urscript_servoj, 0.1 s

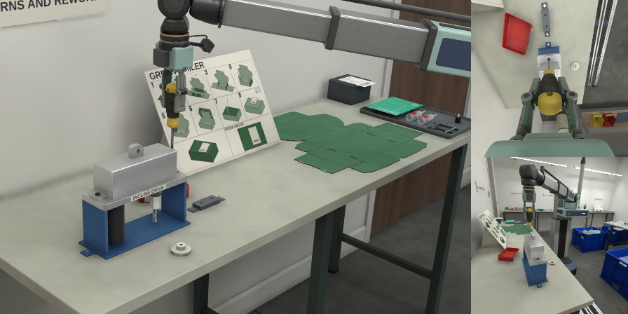R joints 48 97 184 208 0 -97 -45, 616 -627 1072, 0 0 -100, 5 100 0, 31. Torso joints 704. Camera 1678 520 1581, -69 -62 -38, -68 73 5
servoj([0.8366, 1.6944, 0.184, 0.208, 0.0011, -1.6955, -0.7820])
rq_move(173)
set_torso([0.704])

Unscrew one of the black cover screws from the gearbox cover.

servoj([0.8375, 1.6923, 0.184, 0.208, 0.0004, -1.6938, -1.4723])
rq_move(182)
